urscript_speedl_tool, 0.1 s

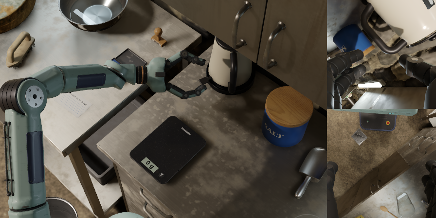R -100 1072 262, 0 100 0, -1 0 100, 152, tips 0 -92 177, 15 90 178, -15 90 178. L 52 1320 997, 98 19 10, 3 -56 83, 62, tips 0 43 177, 15 -41 178, -15 -41 178. Camera 1505, -4 83 55, 100 5 0

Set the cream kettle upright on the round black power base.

speedl(in_tool([0.000, 0.000, 0.000, 0.00, 0.00, 0.00]), a=5) # right
rq_move(0) # right
set_thumb([0.000, 0.000, 0.000]) # right
set_index([0.000, 0.000, 0.000]) # right
set_middle([0.000, 0.000, 0.000]) # right
speedl(in_tool([-0.042, 0.032, -0.095, 0.00, 0.00, 0.00]), a=5) # left
rq_move(152) # left
set_thumb([0.000, 0.000, 0.000]) # left
set_index([0.000, 0.000, 0.000]) # left
set_middle([0.000, 0.000, 0.000]) # left
